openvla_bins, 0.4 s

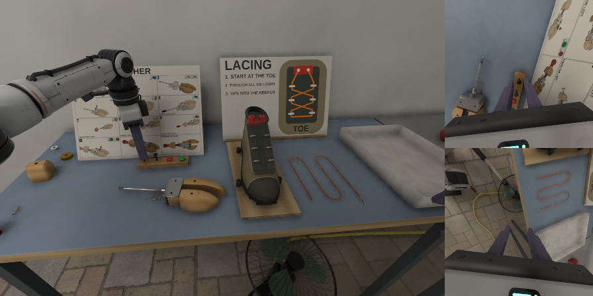R 375 112 328, 13 58 80, 29 -80 53, 48. L -248 13 617, 0 81 58, -45 -52 73, 28. Base. Head 4 36. Camera 426, 0 -81 -58

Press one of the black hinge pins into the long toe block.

128 128 128 128 128 128 96 128 128 128 128 128 128 0 128 128 128 128 128
